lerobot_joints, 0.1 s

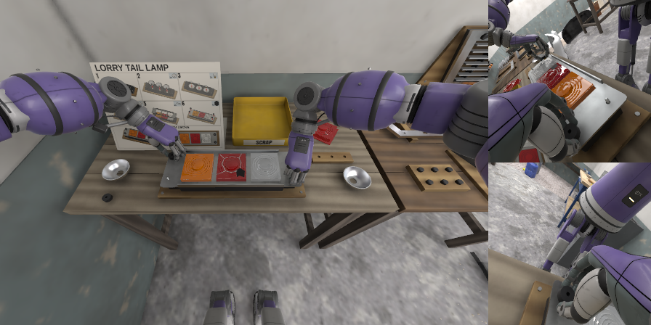R joints 97 36 -105 83 -62 88 57, 390 -155 59, 0 1 -100, -97 24 0, 19, tips 17 28 124, 24 63 125, 6 61 125, -10 40 60. L joints 97 50 -107 73 132 -66 -97, 468 238 58, 0 1 -100, 23 97 0, 18, tips 14 -30 124, 24 -63 125, 6 -63 124, -10 -41 58. Torso joints 507. Base. Head 0 54. Camera 112 0 512, 58 0 -81, 0 -100 0
{"right_j1.pos": 96.7, "right_j2.pos": 36.0, "right_j3.pos": -104.9, "right_j4.pos": 83.5, "right_j5.pos": -61.6, "right_j6.pos": 88.4, "right_j7.pos": 56.7, "right_grip.pos": 19, "right_thumb_x.pos": 16.6, "right_thumb_y.pos": 28.4, "right_thumb_z.pos": 124.3, "right_index_x.pos": 24.0, "right_index_y.pos": 63.3, "right_index_z.pos": 124.8, "right_middle_x.pos": 6.2, "right_middle_y.pos": 60.6, "right_middle_z.pos": 124.6, "right_ring_x.pos": -9.9, "right_ring_y.pos": 40.4, "right_ring_z.pos": 60.4, "left_j1.pos": 97.5, "left_j2.pos": 49.8, "left_j3.pos": -106.7, "left_j4.pos": 72.6, "left_j5.pos": 132.2, "left_j6.pos": -66.5, "left_j7.pos": -96.5, "left_grip.pos": 19, "left_thumb_x.pos": 13.7, "left_thumb_y.pos": -30.1, "left_thumb_z.pos": 123.6, "left_index_x.pos": 24.3, "left_index_y.pos": -63.5, "left_index_z.pos": 124.6, "left_middle_x.pos": 5.9, "left_middle_y.pos": -63.4, "left_middle_z.pos": 124.2, "left_ring_x.pos": -10.0, "left_ring_y.pos": -41.4, "left_ring_z.pos": 58.4, "t1.pos": 507.2, "forward.pos": 0.0, "left.pos": 0.0, "turn_left.pos": 0.0, "pan.pos": -0.1, "tilt.pos": 54.3}

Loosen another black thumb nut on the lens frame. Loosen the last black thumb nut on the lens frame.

{"right_j1.pos": 99.2, "right_j2.pos": 29.5, "right_j3.pos": -108.6, "right_j4.pos": 84.1, "right_j5.pos": -68.6, "right_j6.pos": 96.4, "right_j7.pos": 39.4, "right_grip.pos": 4, "right_thumb_x.pos": 17.3, "right_thumb_y.pos": 49.8, "right_thumb_z.pos": 117.5, "right_index_x.pos": 22.6, "right_index_y.pos": 53.8, "right_index_z.pos": 121.9, "right_middle_x.pos": 5.9, "right_middle_y.pos": 51.9, "right_middle_z.pos": 121.0, "right_ring_x.pos": -9.9, "right_ring_y.pos": 41.0, "right_ring_z.pos": 58.1, "left_j1.pos": 99.5, "left_j2.pos": 58.8, "left_j3.pos": -109.6, "left_j4.pos": 87.1, "left_j5.pos": 126.9, "left_j6.pos": -45.6, "left_j7.pos": -70.0, "left_grip.pos": 3, "left_thumb_x.pos": 17.3, "left_thumb_y.pos": -49.2, "left_thumb_z.pos": 117.2, "left_index_x.pos": 22.5, "left_index_y.pos": -54.5, "left_index_z.pos": 121.7, "left_middle_x.pos": 5.7, "left_middle_y.pos": -54.6, "left_middle_z.pos": 121.0, "left_ring_x.pos": -9.9, "left_ring_y.pos": -42.2, "left_ring_z.pos": 56.9, "t1.pos": 506.8, "forward.pos": 0.1, "left.pos": -0.1, "turn_left.pos": 0.0, "pan.pos": 0.0, "tilt.pos": 54.2}
